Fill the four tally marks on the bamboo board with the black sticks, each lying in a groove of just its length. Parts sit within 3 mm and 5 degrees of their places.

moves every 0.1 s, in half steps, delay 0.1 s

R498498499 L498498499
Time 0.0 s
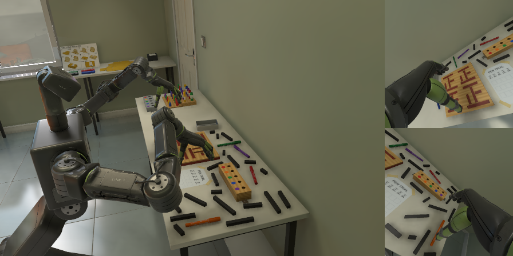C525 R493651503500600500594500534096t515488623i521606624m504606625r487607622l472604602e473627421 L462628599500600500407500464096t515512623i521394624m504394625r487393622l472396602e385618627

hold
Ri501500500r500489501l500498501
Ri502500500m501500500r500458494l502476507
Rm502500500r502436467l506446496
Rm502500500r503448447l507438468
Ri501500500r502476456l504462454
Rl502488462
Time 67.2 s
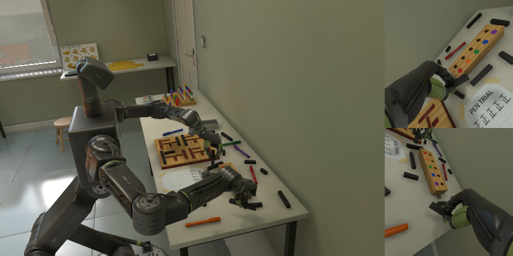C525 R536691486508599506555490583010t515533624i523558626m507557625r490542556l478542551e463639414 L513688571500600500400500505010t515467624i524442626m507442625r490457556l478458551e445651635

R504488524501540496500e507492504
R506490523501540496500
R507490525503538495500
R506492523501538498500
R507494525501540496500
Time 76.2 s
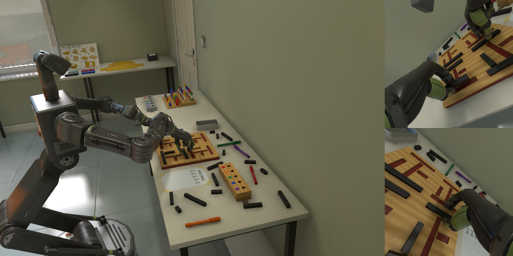C525 R478696603502600501597498524027t515526624i523567626m506567626r490541560l478540555e440648522 L442694640518598510405520475010t515467625i525443625m505442626r490457556l478458551e359658688

R480474416500504500500r500500502l501500502 L501500496
R476480403500504500500r500500502l501500502 L498498501499500498500
R477484399498504501500r500500502
R476490397498506501500r500500502l500500502
R476492397r500500502
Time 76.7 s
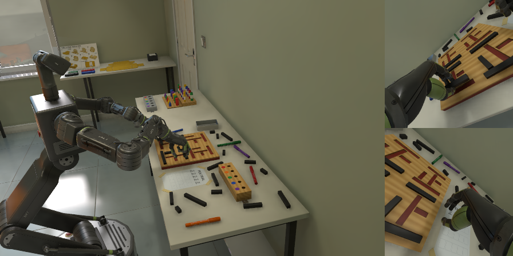C525 R473690579503600500598497520027t515526624i524568626m506568626r490540563l479539557e432642500 L443694639519598510405521476010t515467625i525443625m505442626r490457556l478458551e360658687

R476494397501504502500r500500502l500500502
R478496396500504500500r500500502
R476498395500504500500
R476498397500504500500
R476498397500506500500
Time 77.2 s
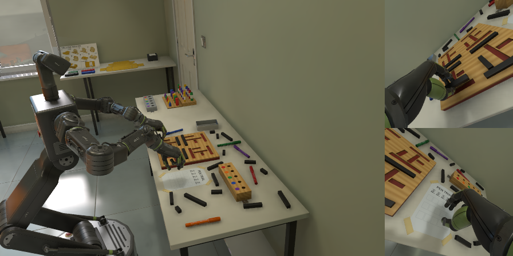C525 R467690550502600501599497516027t515526624i524568626m506568626r490540566l478539560e413631477 L443694639519598510405521476010t515467625i525443625m505442626r490457556l478458551e360658687

R476498397e409452454
R478498396498504501500
R477498399500506500500
R480502408
R484506426500504500500
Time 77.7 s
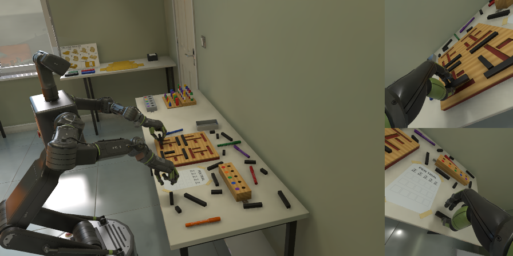C525 R461690522502600501599498512027t515526624i524568626m506568626r490540566l478539560e388618466 L443694639519598510405521476010t515467625i525443625m505442626r490457556l478458551e360658687

R487510445
R491510465
R495506483
hold
hold
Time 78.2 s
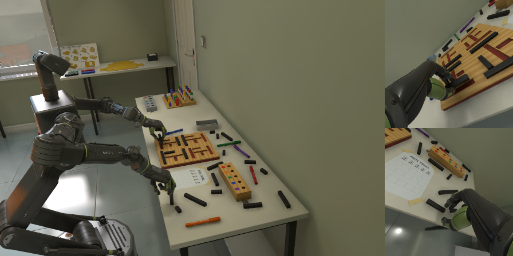C525 R459693511502600501599498510027t515526624i524568626m506568626r490540566l478539560e379612464 L443694639519598510405521476010t515467625i525443625m505442626r490457556l478458551e360658687

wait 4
R499498502
hold
hold
hold
R510510516 L498512499501500498500
R522522529 L497524497501498496500
R528528534 L498524499
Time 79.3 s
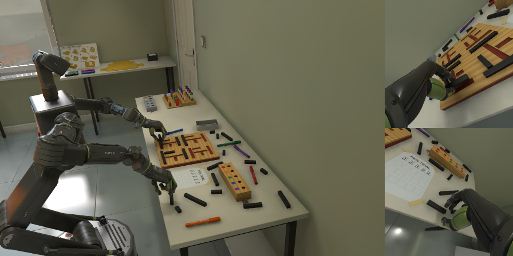C525 R460695513502600501599498510027t515526624i524568626m506568626r490540566l478539560e381613464 L442696639520597511406522476010t515467625i525443625m505442626r490457556l478458551e360659687

R525528531498500501500 L498516501
R514530521 L498510501
R504534507 L498506499
R498530501 L499502496
R496524499 L498500494498500499500
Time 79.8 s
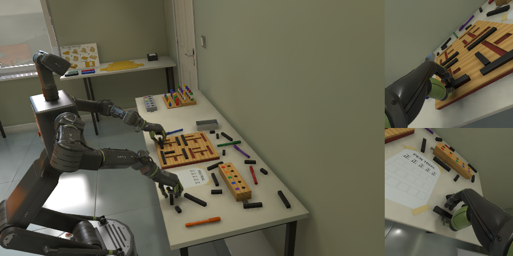C525 R465704518502600500599498511027t515526624i524568626m506568626r490540566l478539560e392620467 L443699638521597511406523475010t514467624i525443625m505442626r490457556l478458551e359662686

R498512501
hold
L499500498
hold
hold
R498496501 L498502501494502500500
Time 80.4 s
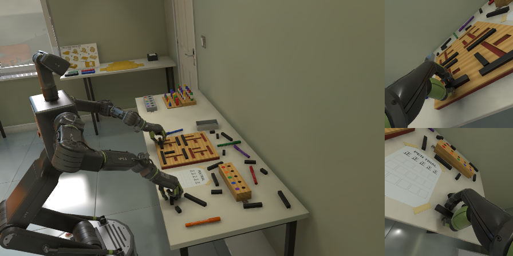C525 R465706518502600500599498511027t515525624i524568626m506568626r490540566l478539560e393621467 L443699638522597510406523475010t514467624i525443625m505442626r490457556l478458551e359662685

R498490501500500500500t500505500i500494500m500494500 L498504501490502501500
Rt500505500 L494506502491500506500
Rt500505500i500494500m500494500 L494506500495500512500
Rt500504500i500494500m500494500 L498506501494500518500t504484495i497511496m500509496
Rt500504500i500494500m500494500 L503506503494500524500
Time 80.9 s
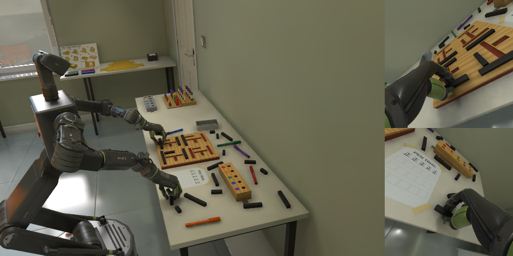C525 R465705518502600500599498511016t515531624i524562626m506562626r490540566l478539560e393620467 L442700637516599504405516474010t514466624i525442626m505440626r490457556l478458551e358662686

Rt500504500i500494500m500494500 L503506505496500522500
Rt500503499i499498499m500498499 L501506504495500514500
Rt501511497i499496498m500496497r500500498l501500498 L499506504498500507500
Rt502517494i498493497m500494496r500500497 Le504494499
Rt502518494i499492497m500492496l501500497
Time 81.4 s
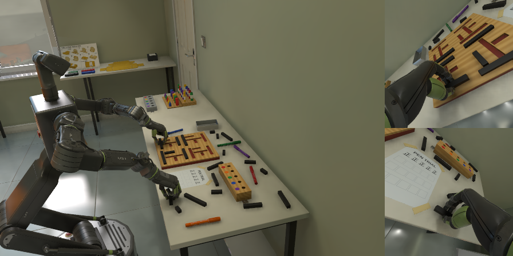C525 R465705518502600500599498511011t515532625i524558626m506558625r490540565l479539559e393620467 L443700638503600500403503474010t514466624i524442626m506441625r490457556l478458551e361659684

Rt501518494i498491497m499491496r500500497
R501496502r500500497l501500497 L499504502
R501488502i498490497 L497498503
R499480502500498500500t502517494r500500497l500501498 L497488503
R496474507500494500500l500500498 L499480502503500495500
